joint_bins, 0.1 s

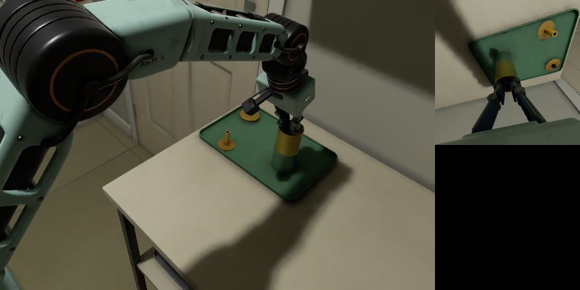R joints 12 31 11 79 -6 46 0, 697 -44 126, 41 0 -91, 0 100 0, 14. Torso joints 224. Base. Camera 141 -326 629, 54 49 -69, 71 -70 5

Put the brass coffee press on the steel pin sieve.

128 128 128 128 128 128 128 37 128 128 128 128
